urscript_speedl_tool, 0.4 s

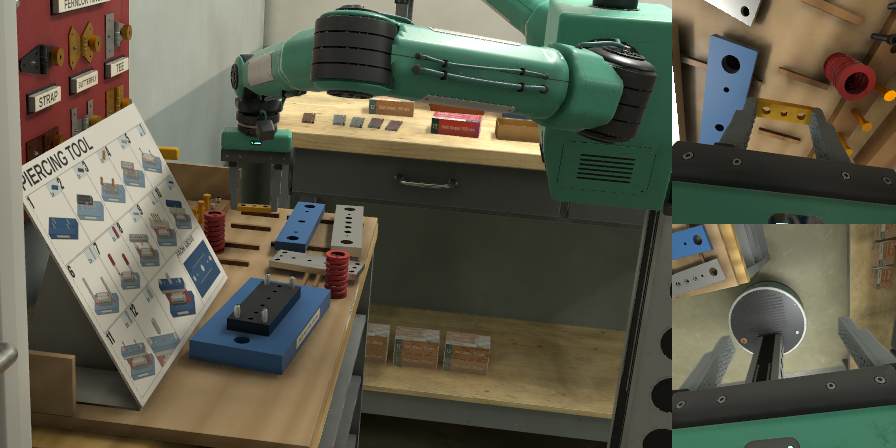R 140 226 1874, 0 100 -1, 16 1 99, 110. L -104 476 1554, 0 100 0, -100 0 -3, 55. Base. Camera 566, 2 31 95, 100 -6 0

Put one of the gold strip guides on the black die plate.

speedl(in_tool([0.000, 0.000, 0.000, 0.00, 0.00, 0.00]), a=5) # right
rq_move(0) # right
speedl(in_tool([0.192, -0.045, -0.061, 0.01, 0.00, 0.07]), a=5) # left
rq_move(151) # left
set_base([0.000, 0.000, 0.000])
